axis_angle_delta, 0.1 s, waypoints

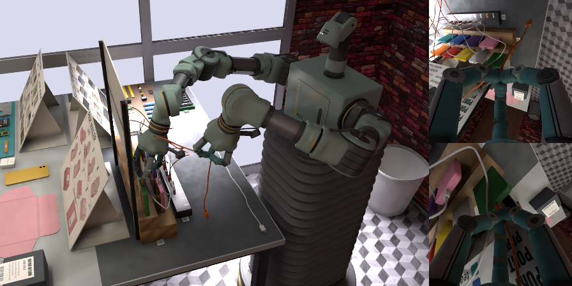R 700 -37 251, 37 5 -93, 92 8 37, 0, tips 0 -4 146, 7 3 146, -9 4 147. L 567 125 387, 10 -43 -90, -25 86 -44, 0, tips 0 7 134, 7 -4 134, -7 -4 134. Base. Camera 1034 944 1116, -41 -70 -59, -87 49 3

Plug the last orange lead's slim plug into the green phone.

right position: -0.2 0.0 0.0; rotation: 0.13 0.57 -0.81 0.5; thumb: 0.0 0.6 -0.3; index: -1.1 -0.5 -0.6; middle: 1.0 -0.6 -0.6
left position: -0.1 0.0 0.1; rotation: 0.42 -0.49 -0.76 0.2; gripper: 0.1; thumb: 0.0 -0.8 -0.6; index: -0.8 0.5 -0.6; middle: 0.9 0.4 -0.6
base: 0.0 0.0 0.0
